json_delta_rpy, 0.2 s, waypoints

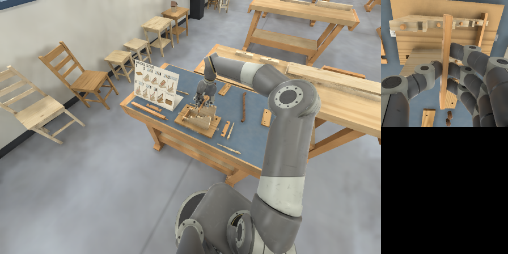R 518 506 227, -2 9 -100, -19 98 9, 2, tips 0 -14 175, 30 12 178, 0 11 178, -30 11 178. Base. Camera -6 201 869, 42 33 -84, 62 -78 0

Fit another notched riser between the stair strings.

{"arm": {"position": {"x": -6.9, "y": 31.8, "z": -15.2}, "rotation": {"roll": 0.7, "pitch": -0.1, "yaw": -0.5}, "grip": 0.00, "thumb": {"thumb_x": 0.0, "thumb_y": 27.3, "thumb_z": -15.0}, "index": {"index_x": 0.0, "index_y": -14.9, "index_z": -6.0}, "middle": {"middle_x": 0.0, "middle_y": -13.8, "middle_z": -6.4}, "ring": {"ring_x": 0.0, "ring_y": -13.7, "ring_z": -6.4}}, "base": {"forward": 0.1, "left": 0.0, "turn_left": 0.0}}
